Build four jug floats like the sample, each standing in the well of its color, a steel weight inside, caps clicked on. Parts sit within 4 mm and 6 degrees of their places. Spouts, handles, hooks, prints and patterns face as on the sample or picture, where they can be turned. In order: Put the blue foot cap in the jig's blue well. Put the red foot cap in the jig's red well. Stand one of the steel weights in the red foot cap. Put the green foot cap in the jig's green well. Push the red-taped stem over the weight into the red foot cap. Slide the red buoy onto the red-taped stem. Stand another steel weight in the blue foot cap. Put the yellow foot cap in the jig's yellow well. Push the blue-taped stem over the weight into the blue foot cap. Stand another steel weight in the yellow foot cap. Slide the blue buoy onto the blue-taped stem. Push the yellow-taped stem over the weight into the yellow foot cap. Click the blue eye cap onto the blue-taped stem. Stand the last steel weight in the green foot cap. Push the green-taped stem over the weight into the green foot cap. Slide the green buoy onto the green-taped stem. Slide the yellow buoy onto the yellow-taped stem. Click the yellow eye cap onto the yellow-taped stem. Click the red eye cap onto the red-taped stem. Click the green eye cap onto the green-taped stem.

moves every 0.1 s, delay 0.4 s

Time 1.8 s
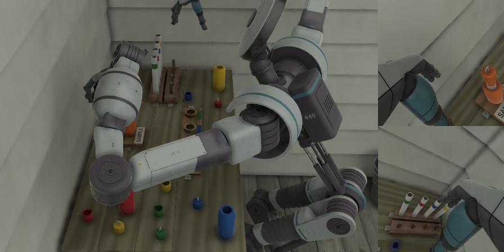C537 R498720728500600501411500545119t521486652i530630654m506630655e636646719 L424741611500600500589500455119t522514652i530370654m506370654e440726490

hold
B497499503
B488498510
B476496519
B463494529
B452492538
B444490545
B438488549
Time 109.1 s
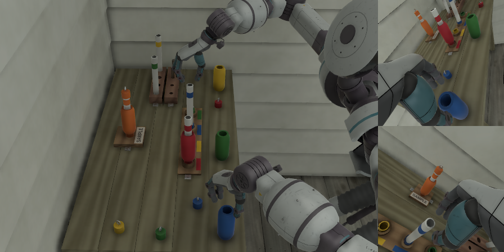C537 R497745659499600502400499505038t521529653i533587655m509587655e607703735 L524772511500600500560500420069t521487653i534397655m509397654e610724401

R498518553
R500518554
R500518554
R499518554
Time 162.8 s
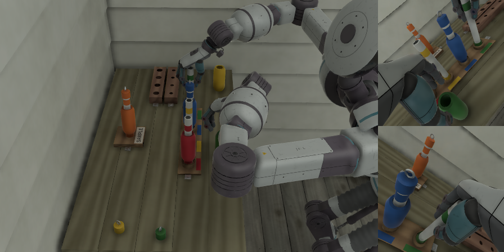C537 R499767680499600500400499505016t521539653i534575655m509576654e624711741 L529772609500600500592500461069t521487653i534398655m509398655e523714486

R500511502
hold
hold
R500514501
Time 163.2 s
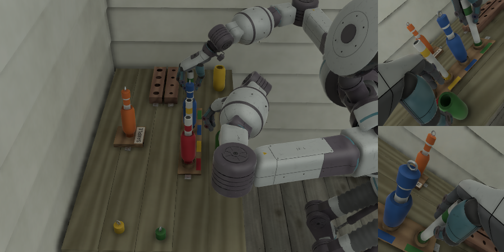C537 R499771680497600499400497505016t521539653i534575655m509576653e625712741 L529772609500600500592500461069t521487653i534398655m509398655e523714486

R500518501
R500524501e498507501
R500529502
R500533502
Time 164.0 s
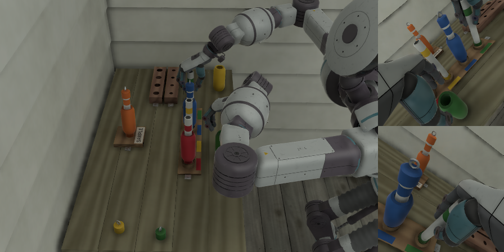C537 R499772680496600499400496505015t521539652i534574654m509576652e625713741 L530772609500600500592500461069t521487653i534398655m509398655e523714486

R500518503t501512497i499494498m500496499 L496507502t500494500i500504500m500504500
R500503503t500501500i500500501m500500501 L496512502t500493500i500505500m500505500
R499502502t500499500i500501500m500501500 L496519502t500493500i500505500m500505500
R500502501 L498522501t500496500i500505500m500505500
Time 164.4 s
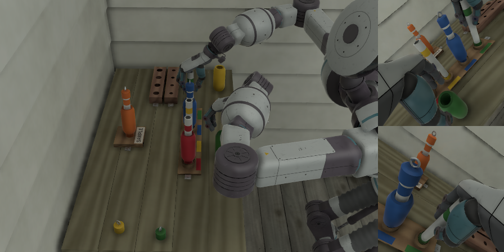C537 R499772680495600499400495505015t521539652i534574654m509576652e625713741 L530772609500600500592500461069t521487653i534398655m509398655e523715486

Rt500500499i500501499m500501499 L501521499t500497500i500505500m500505500
Ri500501500m500501500 L501516499t500497500i500505500m500505500
Rt500496500i500505500m500505500 L500509500t500497500i500505500m500505500
Rt500491501i500512500m500510502 Lt500501500i500505500m500501500
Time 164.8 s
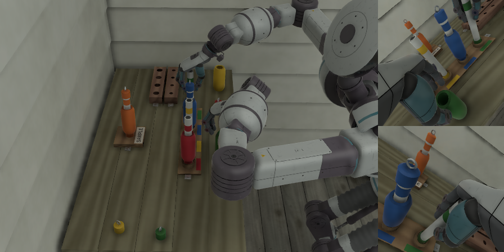C537 R499771680497600499400497505019t521537652i534575654m509577652e625713741 L528777610500600500592500461057t521480653i534403655m509403655e523717486

Rt501491501i499512500m500511502 Lt500498500i500501500m500501500
Rt501495501i499506500m500505502 Lt500492499i500502499m500503499
Lt501487498i499503499m500505498
Rt500501501 Lt501487498i499505499
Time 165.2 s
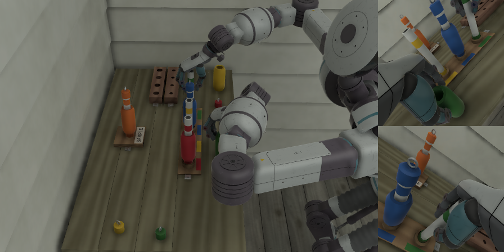C537 R499772680498600499400498505025t521535652i534579654m509580652e625713741 L529782609500600500592500461050t521479653i534408655m509408655e523722486

R500499500t500498500i500502500m500502500 L500500500t501487499i499506500m500507499
R500494500t500494500i500506500m500506500 L500495500m500507499
R500487500t500491500i500509500m500509500 L500488500i500506499e500489501
R500474500t500489500i500510500m500511500 L500476501500501500500t501488498e500480500
R500463500t500490500i500509500m500510500 L499465503
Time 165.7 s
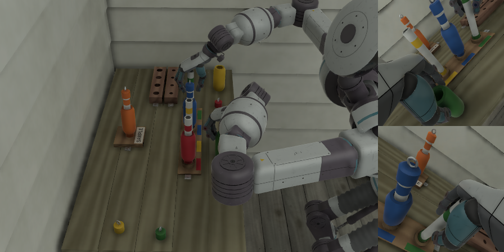C537 R499772680498600499400498505039t521528653i533588654m509587654e625713741 L529782609500600500592500461048t521477653i533408654m509408654e523722486

R500455500 L498454505500501500500
R500455500 L498448509500502500500e501468507
R500462500e497492499 L496447515500502500500
R500472503 L494450523500503500500
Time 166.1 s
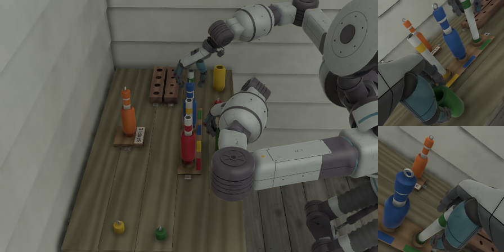C537 R499764680498600499400498505060t521518653i533598654m509599654e625712741 L529776610500600500592500460048t521477653i534409654m509408655e523718486

R500487515500500499500 L491459532
R499496527 L488464540500503500500
R501509540 L489469546500503500500e496481541
R503516549 L490471548500503500500e498479543
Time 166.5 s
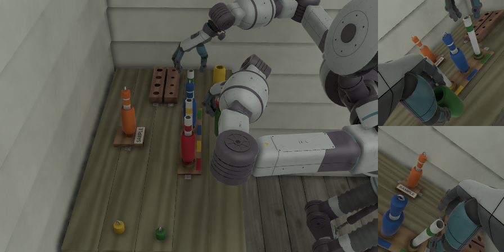C537 R499747680497600499400497505069t521513653i533602654m509603654e624708740 L528755614500600500591500458048t521477653i534409654m509409655e524706489

R511520552 L492471548500503501500
R519521549501500500500 L493472548500503501500
R529522544 L492472547501503501500
R536522540 L490472547501503500500e504487542
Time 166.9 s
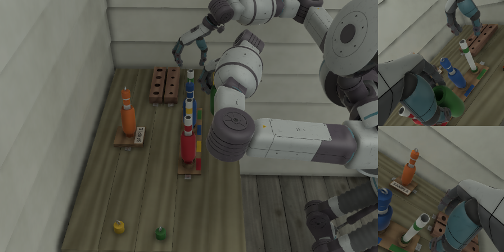C537 R499747693498600499400498505069t521513653i533602654m509603654e628710741 L524740631501600500589499454048t521477653i534409654m509409655e522697503

R539522538501500499500 L486472545501503501500e506486539
R539521537 L481472543501502501500e511475537
R537522537 L473473538501502501500e517461531
R534521537e539518494 L468473535501502501500e522453527
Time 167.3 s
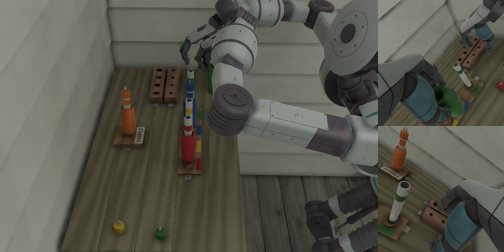C537 R509756712499600500400499505069t521513653i533602654m509603654e642718743 L521729651500600499587499451048t521477653i534409654m509409655e523691522

R528520532 L466478530501502501500e520463527
R521518525 L468486526e512485526
R512515515 L473500519501501501500e504502519
R505512508 L480511513
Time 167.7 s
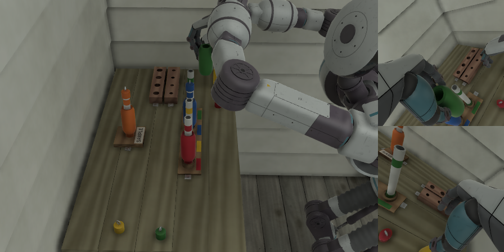C537 R525765727499600501400499505069t521513653i533602654m509603654e661729741 L512717668500600499585499448048t521477653i534409654m509409655e528680538

R502507502 L488515506
L495512501
L500507499
hold
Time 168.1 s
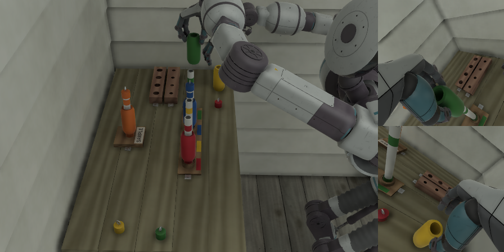C537 R534772736499600500400499505069t521513653i533602654m509603654e672734739 L502714679500600499584499446048t521477653i534409654m509409655e534672549

hold
hold
L499504500
L500508500
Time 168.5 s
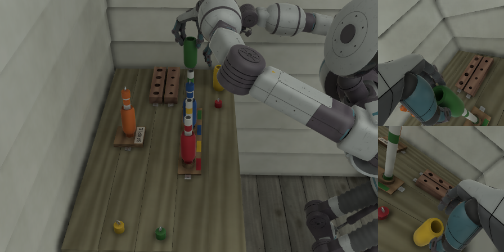C537 R534773736500600501400500505069t521513653i533602654m509603654e673734739 L499718680500600500584500446048t521477653i534409654m509409655e533675550

L500512500500501500500
L500513500
L499511500
L500507500
L500506500
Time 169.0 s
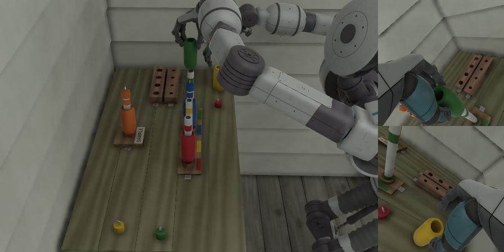C537 R534773736500600501400500505069t521513653i533602654m509603654e673734739 L499719680500600500584500446048t521477653i534409654m509409655e533676550

L500507500e500500500
L500506500
hold
hold
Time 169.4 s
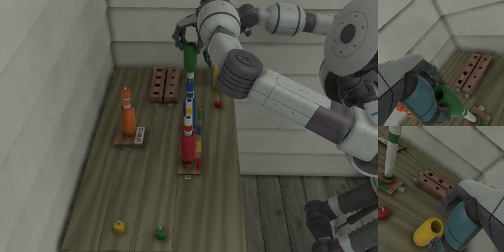C537 R534773736500600501400500505069t521513653i533602654m509603654e673734739 L499724680499600500584500445048t521477653i534409654m509409655e532678550

hold
L500505500t502487498i499506499
L500512500
L500523500
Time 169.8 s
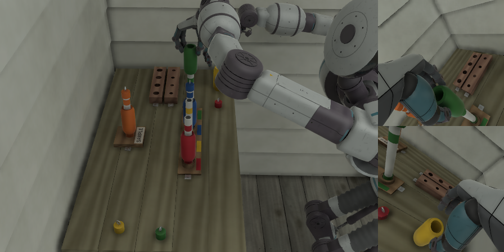C537 R534773736500600501400500505069t521513653i533602654m509603654e673734739 L499726680499600500584500445048t521477653i534409654m509409655e532678550

L499532500e495512500
L499541500e494516499
L500544500e493521498
L500545500e489537499
L500545500e489541499
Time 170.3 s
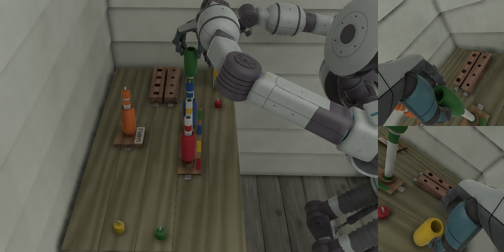C537 R534773736500600501400500505069t521513653i533602654m509603654e673734739 L500730680499600500584500445048t522477653i534409654m509409655e531681549

Re500500500 L500545499e491538500
L500544499e492542500
Re499501500 L500539500
L500533500
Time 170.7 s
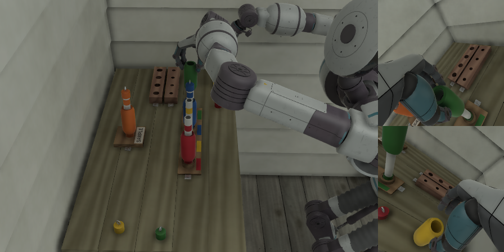C537 R534773736500600501400500505069t521513653i533602654m509603654e673734739 L499748680499600500583500445048t522477653i534409654m509409655e527690549

L500520501500500500500
L501516500
L500506500
hold
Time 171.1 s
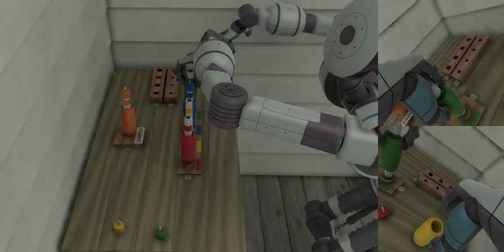C537 R534773736500600501400500505069t521513653i533602654m509603654e673735739 L499766680500600500584500445048t522477653i534409654m509409655e524707549

hold
hold
R500504500t500504500i500498500m500499500 Lt500491499i499504500m500505499
R500510500t500507500i500495500m500495500 L499499500t500497500i500501500m500502500
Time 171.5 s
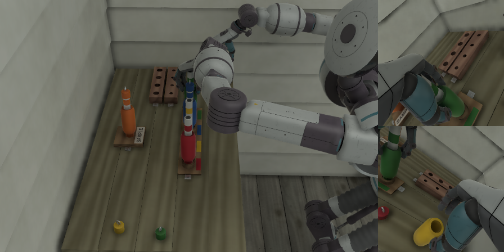C537 R534773736500600501400500505069t521513653i533602654m509603654e673734739 L499772680500600500584500445048t522477653i534409654m509409655e524710549

R500518500 Lt500501500i500500499m500499500
R500522500t500505500i500495500m500495500 Li500499500
R500521500t500503500i500495500m500495500 Li500499500m500499500
R500515500t500503500m500495500 Lt500501500i500499500m500499500
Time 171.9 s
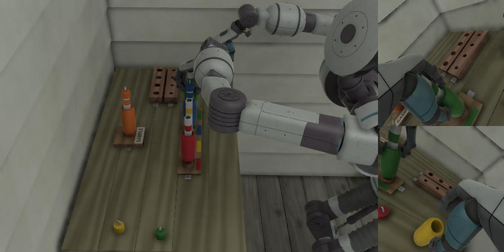C537 R534774736500600501400500505066t521515653i533601654m509602654e673734739 L500772680500600500584500445048t522477653i534408655m509409655e524710549

R501508500t500498500i500496500m500496500 Lt500503500i500497500m500497500
Ri500496500m500496500 Lt500507500i500494500m500492500
Ri500501500m500496500 Lt500508500i500492500m500491499
Rm500496500 Lt499505500
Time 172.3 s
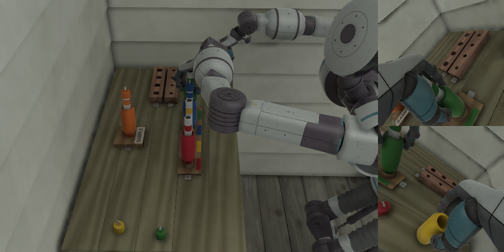C537 R534782736500600501400500505054t521521653i533595654m509596654e674735739 L499772680500600500584500445052t522479653i534407654m509407655e524710549

Rm500496500 Li500496500
Rt500503500i500499500m501500500
Rt501508499i500496500m500499499
Rt501513499i500494500m500497499 L501495500
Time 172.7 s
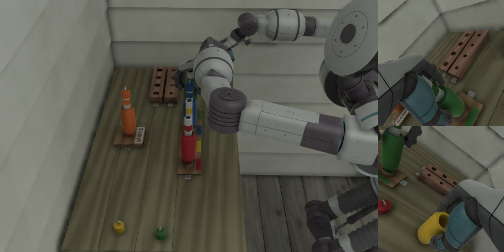C537 R534783736500600501400500505053t521519653i533593654m509591654e674735738 L499772680500600500584500445066t522486653i534400654m509399654e524710549

Rt501513498i500495499m500494498 L501487500
Rt500513498i500494499m500492498 L500474500
R500498500i499493499m500491498 L500464500
R500493500e500501500 L500452500e503476500
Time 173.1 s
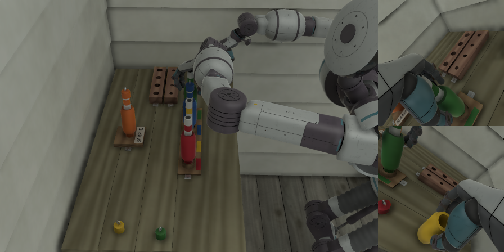C537 R534783736500600501400500505050t522521653i533592654m509590654e674735738 L499772680500600500584500445069t521487653i534398654m509397654e524710549

R500485499e496496501 L500447500e504470501
R499473496 L499443498500498500500
R499463491500499499500 L498444495500496500500
R498456481 L494449486500494500500e505473493
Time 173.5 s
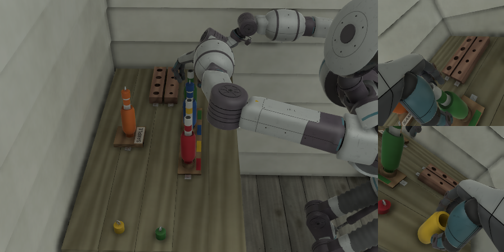C537 R534783736500600501400500505048t521522653i534591654m509590654e674735738 L499760680500600500584500445069t521487653i534398654m509397654e524706549

R497455470500498499500 L490457477500493500500e506465485
R495459460501498500500 L484471464500492500500e504466473
R494464453501498500500 L481485455500491500500e500479464
R494471449500498499500 L479501450500490499500e494500460
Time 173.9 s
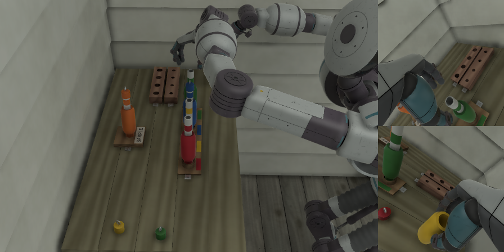C537 R534771734500600501400500504048t521522653i533591654m509589654e673734739 L499737679500600500585500448069t521487653i534398654m509397654e526694549

R495475448 L477511450500490499500e492511460
R496477448499498499500 L477517451499489500500e494510462
R498476447500497500500 L478519452499489500500e496508464
R500476447500497500500 L479519452499488500500e498506465
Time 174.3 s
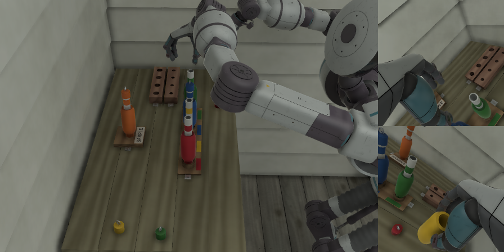C537 R531754717500600502400500502048t521522653i533591654m509589654e666730741 L492727663500600500591500459069t521487653i534398654m509397654e527682539

R502476446 L478519451500488500500
R503476446499498500500 L477519452500487500500
R503477446499497499500 L476520452499487500500e500508471
R500477447499497499500 L476520453499487500500e501507472
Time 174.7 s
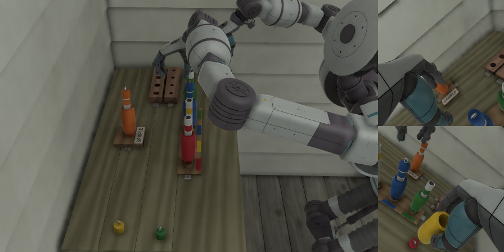C537 R529744695500600502400500499048t521522653i533591654m509589654e656725742 L482734644500600500596500474069t521487653i534398654m509397654e524686523

R497476448 L477519453500486500500e501508474
R490475448500498500500 L476520452500486500500e502508474
R483476450500497500500 L475520452499486500500
R475476453 L475519452499486500500
